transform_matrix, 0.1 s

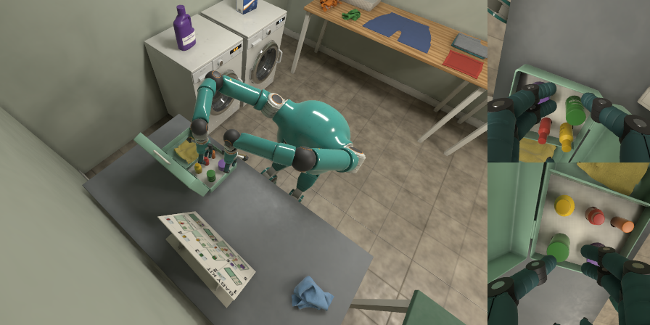R 505 -291 974, 2 5 -100, -91 -42 -4, 28, tips 0 -23 145, 12 22 146, -12 22 146. L 452 -171 974, 5 -1 -100, 91 42 5, 28, tips 0 23 145, 12 -22 146, -12 -22 146. Base. Camera 836 239 1967, -39 -33 -86, -70 71 5
right matrix: 0.425 -0.905 0.016 0.505 -0.904 -0.424 0.054 -0.291 -0.042 -0.037 -0.998 0.974; gripper: 0.028; thumb: 0.000 -0.023 0.145; index: 0.012 0.022 0.146; middle: -0.012 0.022 0.146
left matrix: -0.415 0.908 0.054 0.452 0.909 0.416 -0.008 -0.171 -0.030 0.046 -0.999 0.974; gripper: 0.028; thumb: 0.000 0.023 0.145; index: 0.012 -0.022 0.146; middle: -0.012 -0.022 0.146
base: 0.000 0.000 0.000

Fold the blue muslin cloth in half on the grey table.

right matrix: 0.425 -0.905 0.018 0.505 -0.904 -0.424 0.056 -0.292 -0.043 -0.040 -0.998 0.974; index: 0.012 0.023 0.146
left matrix: -0.415 0.908 0.054 0.452 0.909 0.416 -0.005 -0.172 -0.027 0.047 -0.999 0.973; middle: -0.012 -0.021 0.146
base: -0.015 0.021 0.065
